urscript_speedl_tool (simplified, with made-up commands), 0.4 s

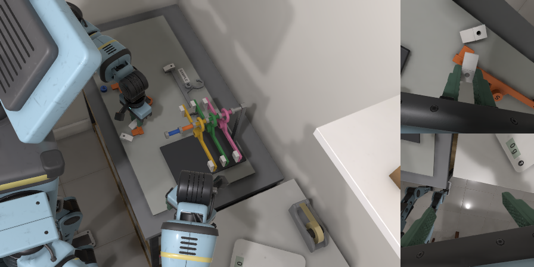R 50 992 335, -1 100 0, 77 1 -64, 110. L -127 1221 771, 0 100 0, -72 0 69, 20. Base. Camera 2072, 7 86 51, 100 -8 0

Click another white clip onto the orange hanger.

right: speedl(in_tool([0.000, 0.000, 0.000, 0.00, 0.00, 0.00]), a=5)
right: rq_move(0)
left: speedl(in_tool([-0.007, -0.028, 0.002, 0.01, 0.00, 0.73]), a=5)
left: rq_move(255)
set_base([0.000, 0.000, 0.000])
